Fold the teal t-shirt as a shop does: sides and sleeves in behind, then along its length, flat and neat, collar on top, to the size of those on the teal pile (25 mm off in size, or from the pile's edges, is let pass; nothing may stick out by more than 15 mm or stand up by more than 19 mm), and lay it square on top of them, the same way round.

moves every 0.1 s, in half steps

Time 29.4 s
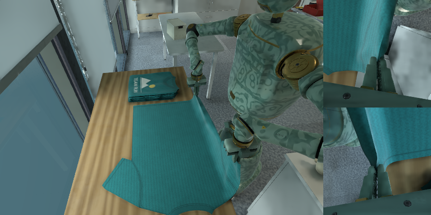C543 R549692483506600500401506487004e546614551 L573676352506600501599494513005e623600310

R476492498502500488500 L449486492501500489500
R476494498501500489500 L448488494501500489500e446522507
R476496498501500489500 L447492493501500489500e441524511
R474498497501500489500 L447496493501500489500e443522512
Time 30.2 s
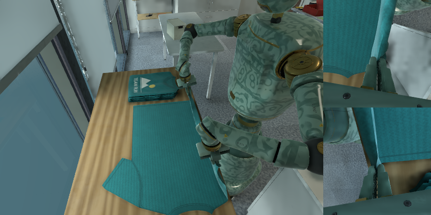C543 R537691481524597503404524487004e542612545 L549674349524597503596475512005e600610315

R480506498503502490500 L457512495500500491500
R483506497502502492500 L463514496502500492500
R487506499501500494500 L471512495501500494500
R489504499501500494500 L477512496500500496500
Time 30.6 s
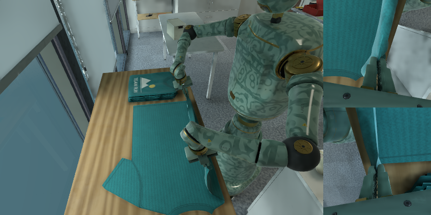C543 R533692481530595504405530488004e540613541 L541677348531595504594469512005e591614319

R493504501500500496500 L485508498499500497500
R496504500 L489506499
hold
R500500500501500498500 L500500500500500500500
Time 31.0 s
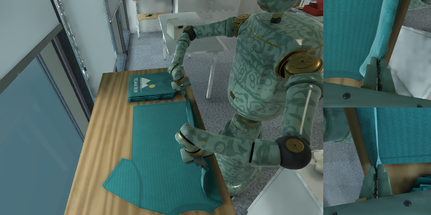C543 R532693481532595504406532488004e540613540 L538679348532595504594468512005e588615321

hold
R500498500500500500500
hold
hold
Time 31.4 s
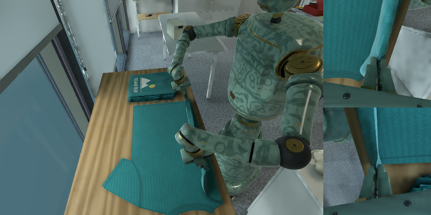C543 R532693481532595504406532488004e540613540 L538679348532595504594468512005e588615321

hold
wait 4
R500502500501500498500 L496502500501500498500
R496502500 L489506499500500496500
R492506498500500496500 L481514496500500496500
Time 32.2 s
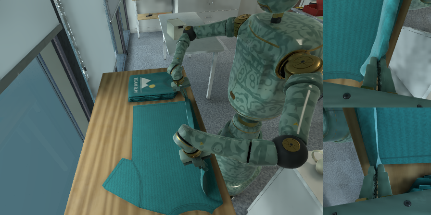C543 R532693481533594504406533488004e540614539 L537679348533594504593466512005e587615322

R489508499499500493500 L477518496501500494500
R489510499500500491500 L474524497500500491500
R489510499502500492500 L471526498500500491500
R489512499502500492500 L472530496500500491500
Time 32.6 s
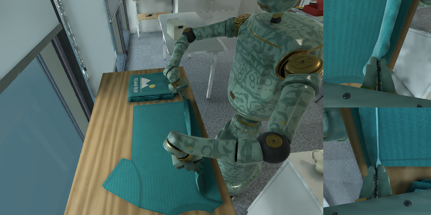C543 R529696480539592505409539489004e539615536 L531685347540592505591460512005e580618327

R489514499502500492500 L475532495499500493500
R491514500500500491500 L479534497499502493500
R491514500499500493500 L480536498502500492500
R492514498501500494500 L483538497501500494500
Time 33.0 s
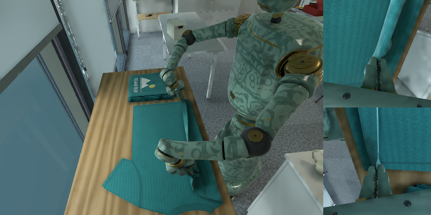C543 R527699480544590505411545489004e538617532 L526693346546589506588454511005e572623336

R494514499501500494500 L488538498
R496514500 L489536499498500499500
R497514501501500498500 L492532498
R498512499 L496524500
